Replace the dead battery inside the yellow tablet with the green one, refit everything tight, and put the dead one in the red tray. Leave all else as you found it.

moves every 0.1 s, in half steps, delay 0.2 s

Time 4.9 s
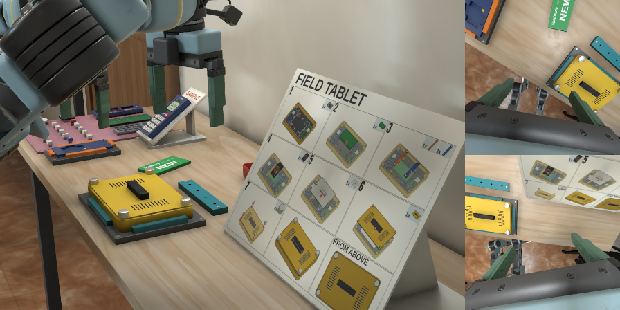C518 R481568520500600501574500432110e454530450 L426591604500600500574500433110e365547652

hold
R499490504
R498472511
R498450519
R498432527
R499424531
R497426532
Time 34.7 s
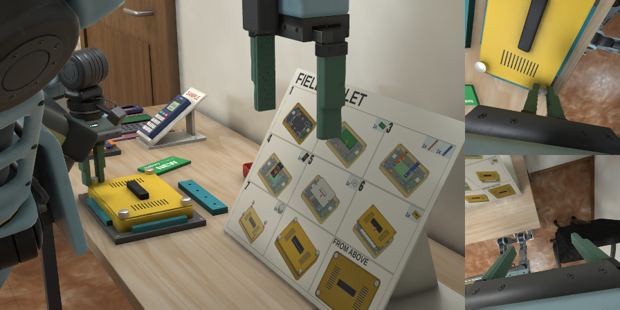C518 R513543421500600500544500410110e461512370 L431617588500600500427500432017e361572620

L500500500502390500500
L500500500502390500500e500496502
L500500500502390500500
L500500500500390500500
L500500500500390500500
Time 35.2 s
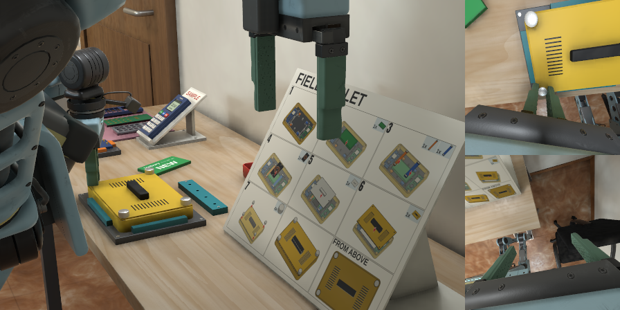C518 R513544421500600500544500410110e461512370 L431617588500600500520500402017e361572620

L500500500502388500500
L500500500502388500500
L500500500502390500500
L500498500502390500500
L500496500502390500500e500492502
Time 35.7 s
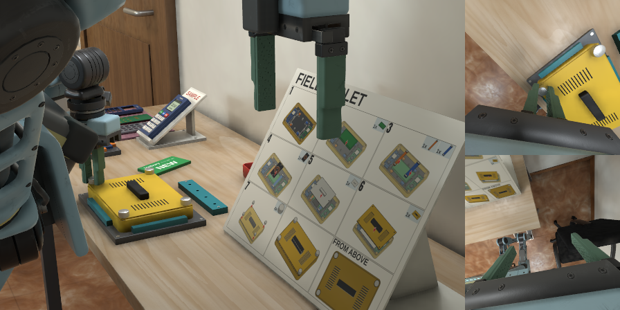C518 R513543421500600500544500410110e461512370 L431617588500600500594500466017e361572620

L500496500500390500500
L500496500500396498500
L500498498500434500500
hold
L500500500
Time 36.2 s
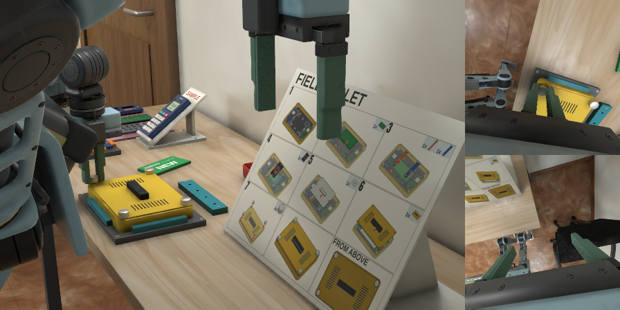C518 R513543421500600500544500410110e461512370 L431616588500600500582500558017e361571620

hold
L500498500500502500500
L504486501500512500500
L511474502500528500500
L528474504500558500500
L546482503500588500500
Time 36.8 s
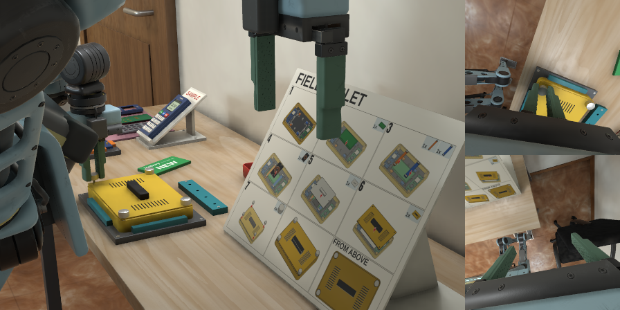C518 R513543421500600500544500410110e461512370 L431614588500600500583500556017e362571620

L561490504500600500500e564508511
L569496506500602500500e574504507
L571498506500604500500
L571500506500604500500
L571502506500604500500
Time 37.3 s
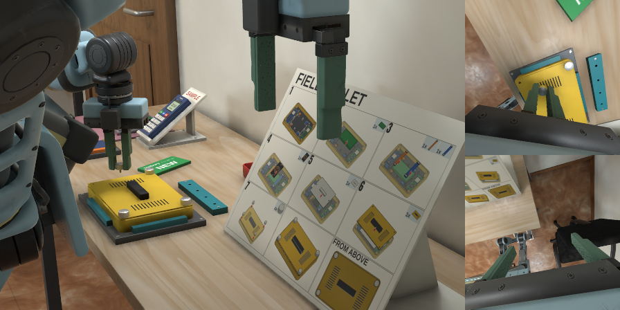C518 R513543421500600500544500410110e461512371 L446610589500600500597500477017e376572622

L573500505500604500500
L573500505500604500500
L571502506500604500500e563500489
L567504506500604500500e555498489
L563506505500602498500e551502488
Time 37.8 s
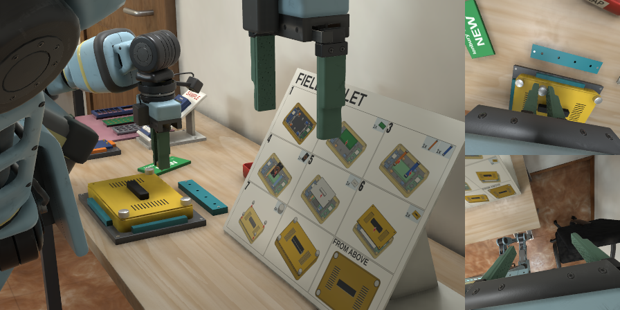C518 R513543421500600500544500410110e461512371 L465610590499600500536500407017e395576621

L550516502500592498500e540510488
L533522502500576500500e525508492
L516534500500546500500
L504540501
L500528500
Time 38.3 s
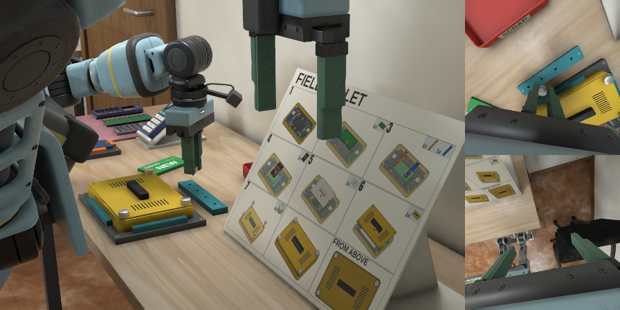C518 R513543421500600500544500410110e461512370 L478614591500600500458500409017e407577618

hold
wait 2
L500500500
L502502501
L504504501
L506504501
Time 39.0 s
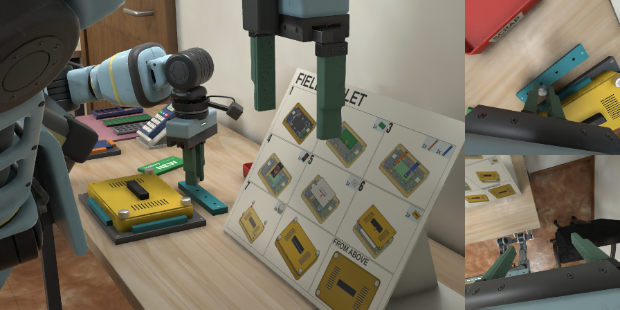C518 R513543421500600500544500410110e461512370 L478619591500600500455500411017e407579618

L504506501
L502508501
L500510500
L500512500
L500512500
